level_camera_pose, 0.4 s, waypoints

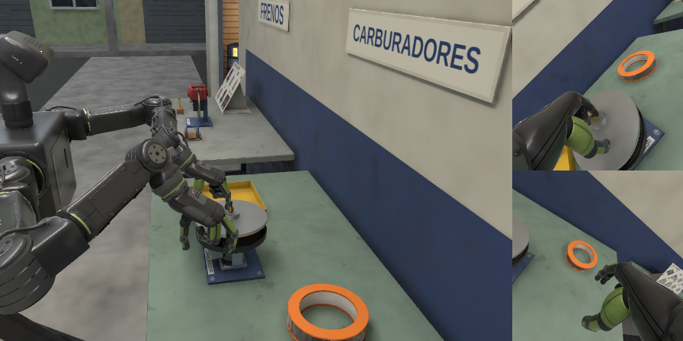R -95 495 760, 0 100 0, 100 0 -5, 72, tips 15 3 124, 24 90 125, 6 90 125, -10 40 66, -21 39 60. L -103 557 1048, 16 99 -2, -98 16 9, 31, tips 15 -14 124, 15 -77 125, 6 -43 74, -10 -40 66, -21 -39 60. Base. Camera 747, 1 39 92, 100 -1 0
R476624440500600500600500495072t500500500i500500500m500500500r500500500l500500500 L474639512516599498402516509031t500500500i500500500m500500500r500500500l500500500 B500500500

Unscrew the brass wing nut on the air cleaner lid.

Rt500499501 L480639519516599498402516509032i501498500 B500501500
